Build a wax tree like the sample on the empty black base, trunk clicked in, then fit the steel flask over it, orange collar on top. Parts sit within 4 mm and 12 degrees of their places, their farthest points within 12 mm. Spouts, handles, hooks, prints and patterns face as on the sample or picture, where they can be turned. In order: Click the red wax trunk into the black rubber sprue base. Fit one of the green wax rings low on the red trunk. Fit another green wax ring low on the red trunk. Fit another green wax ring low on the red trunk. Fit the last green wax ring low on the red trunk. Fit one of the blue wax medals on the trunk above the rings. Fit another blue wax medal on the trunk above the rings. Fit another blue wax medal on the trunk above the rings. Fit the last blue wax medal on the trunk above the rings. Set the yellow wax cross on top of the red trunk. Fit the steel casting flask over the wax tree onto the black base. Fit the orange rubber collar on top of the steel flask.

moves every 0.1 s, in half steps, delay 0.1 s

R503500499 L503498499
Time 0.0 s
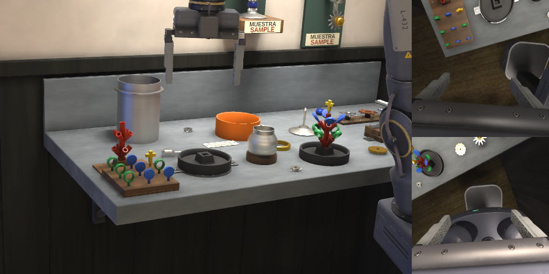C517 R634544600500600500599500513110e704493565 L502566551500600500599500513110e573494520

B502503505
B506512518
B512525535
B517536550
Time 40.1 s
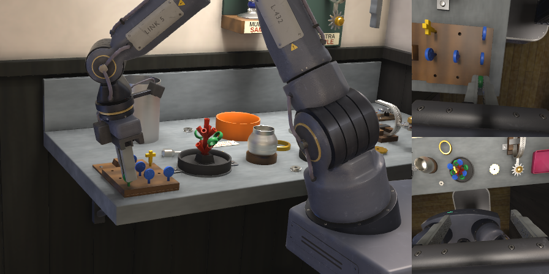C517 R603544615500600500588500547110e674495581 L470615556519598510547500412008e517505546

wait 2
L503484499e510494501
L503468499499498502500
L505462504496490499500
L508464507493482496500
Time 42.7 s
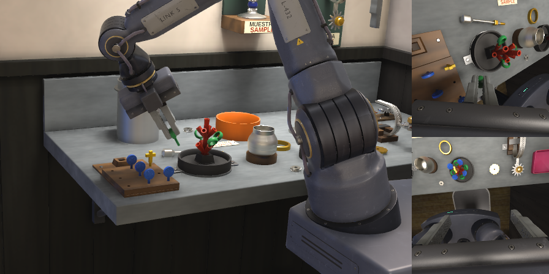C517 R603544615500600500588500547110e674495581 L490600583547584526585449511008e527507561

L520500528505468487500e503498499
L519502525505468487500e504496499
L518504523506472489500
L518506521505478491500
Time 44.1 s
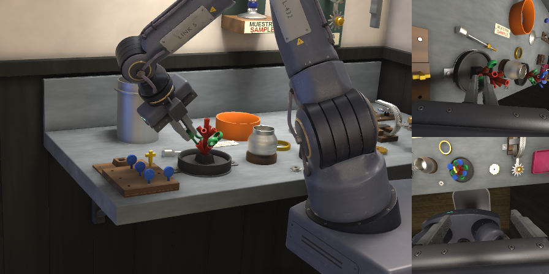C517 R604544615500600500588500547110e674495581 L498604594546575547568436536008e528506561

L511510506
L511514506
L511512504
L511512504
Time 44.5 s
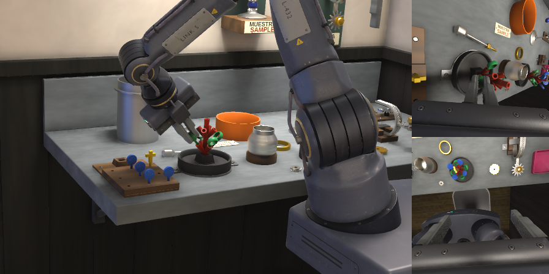C517 R604544615500600500588500547110e674495581 L499606595546575547568436536008e528507562

hold
hold
hold
L504504499500500500510
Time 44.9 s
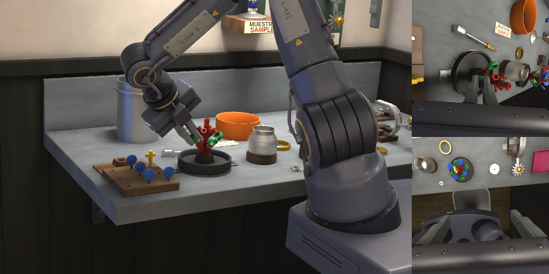C517 R603544614500600500588500547110e673495581 L500606595546575548568436536008e528507563

L503500499500500500506
hold
hold
hold
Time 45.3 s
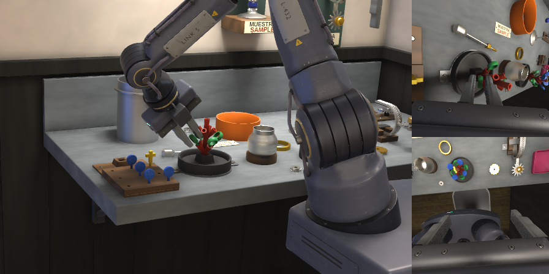C517 R603544615500600500588500547110e674495581 L500607595546575548568436536017e528507563

hold
hold
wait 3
L499500497
hold
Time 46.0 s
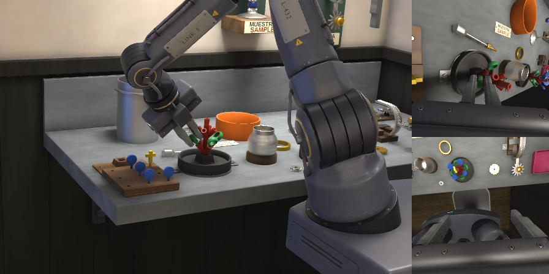C517 R604544615500600500588500547110e674495581 L500607595546575548568436536014e528507563

hold
L503498499
hold
L501496496
L493484489e503498497
L486474480499500502500
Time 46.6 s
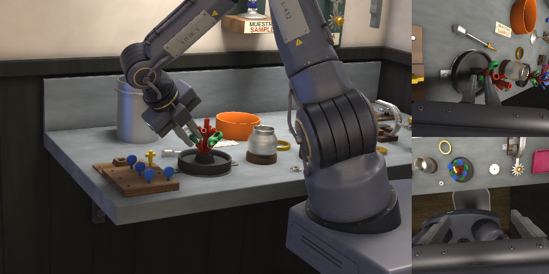C517 R604544615500600500588500547110e674495581 L500606595546575548568436536014e528507562

L481476468496500511500
L481482458495498521517
L485492451492498529500
L488500449489498532500e543472472
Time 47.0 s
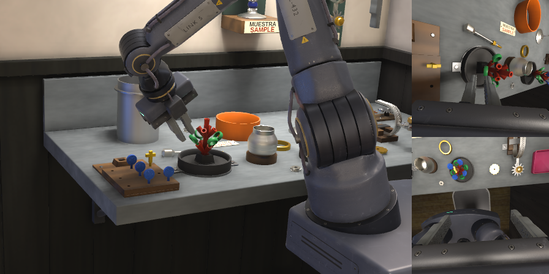C517 R603544615500600500588500547110e674495581 L495602587537581546574445538014e531503558

L490504450489498532500e546476477
L490506450489498532500
L490508450488496534500
L490508450490496535500
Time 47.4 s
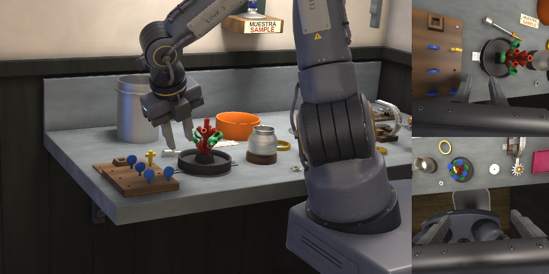C517 R604544615500600500588500547110e674495581 L493603577515591539584468543031e541498551

L491510453491498533500
L490512454490498530500
L490512461491498527500e526496498
L493514472493498521500e515498499
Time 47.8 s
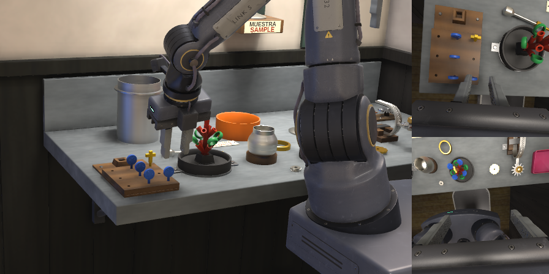C517 R604544615500600500588500547110e673495581 L490606567492594533588492547031e549494546

L495518484495500513500
L496518494498500506500
L497510497
hold
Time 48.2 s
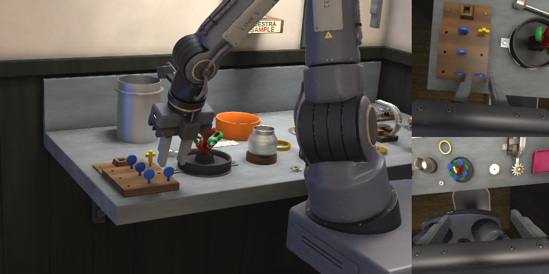C517 R604544615500600500588500547110e674495581 L489609564484594530588500547031e549494545

hold
L499514504
L497528509500500500469
L495530509
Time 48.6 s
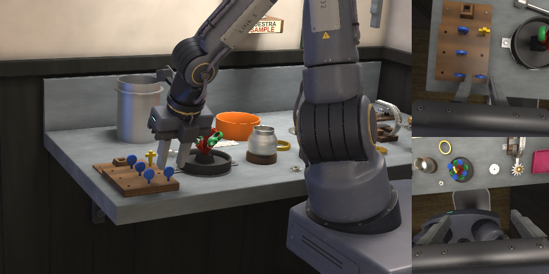C517 R604544615500600500588500547110e674495581 L489612565484594530588500547031e547494545

L498522506
L499510502
hold
hold
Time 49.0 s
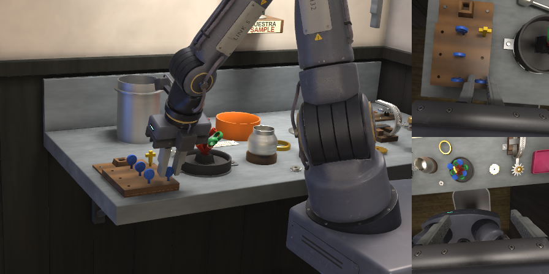C517 R604544614500600500588500547110e674495581 L488615566483594530588500547020e541495545

hold
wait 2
L503488499
L502470501
L507452511495506496500e561500533
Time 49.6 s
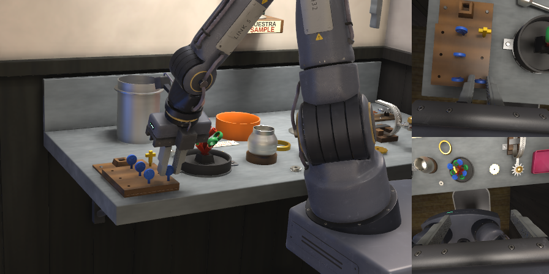C517 R603544615500600500588500547110e674495581 L488613566484594530588500547020e542495545

L514442522487516494500e576508551
L521436532481522494500e577516554
L524438536480526491500e564518547
L526442541475528492500e553520543
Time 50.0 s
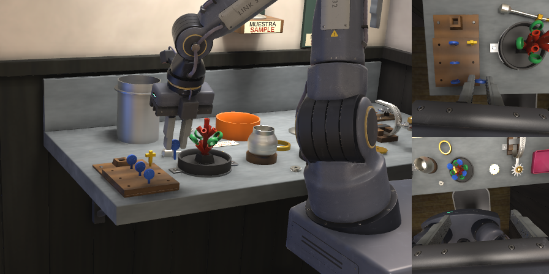C517 R604544615500600500588500547110e673495581 L491601572491597522593501536020e557496553

L528448543475528492500e543520536
L528452548475528494500
L529458552476530496500
L531464559476530496500
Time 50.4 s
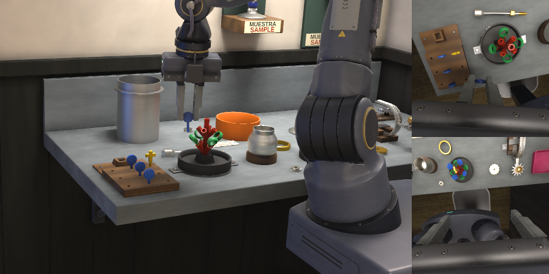C517 R604544615500600500588500547110e673495581 L497590582499600504599501515020e567501562

L531474559475528498500
L528486560475528500500e519534544
L529496563475528500500e517538548
L530510561476528502500e516542548
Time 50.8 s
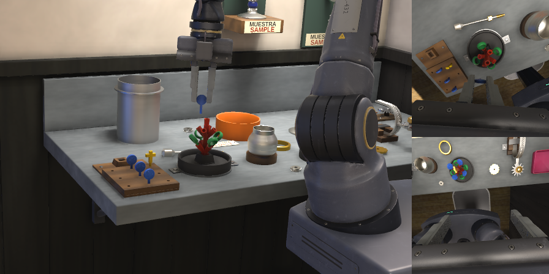C517 R604544615500600500588500547110e674495581 L503585595498599484600500493020e572507570

L526522555478528503500e516544546
L521532545482524504500
L515538530486518504500
L507534511493510502500
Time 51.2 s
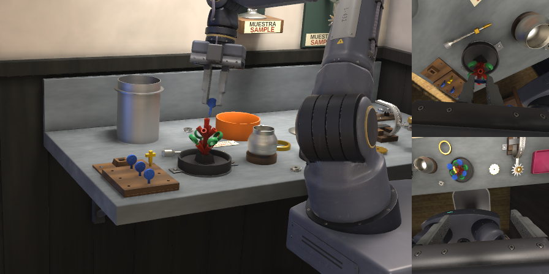C517 R604544615500600500588500547110e674495581 L508591607491595469597500474020e575516580

L501526496497504501500
L499514491
hold
hold
